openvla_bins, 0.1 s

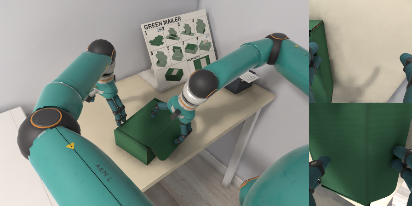R 39 77 748, -35 53 77, 72 68 -14, 97, tips 0 -57 146, 12 57 146, -12 57 146. L -165 21 775, -11 65 75, -78 -52 34, 125, tips 0 72 146, 12 -71 147, -12 -71 147. Base. Camera 617, 2 -77 -64

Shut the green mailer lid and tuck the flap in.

132 130 126 131 124 133 190 128 128 128 128 128 128 128 128 128 128 128 128 128 128 128 255 128 128 128 128 128 128 128 128 128 128 128 128
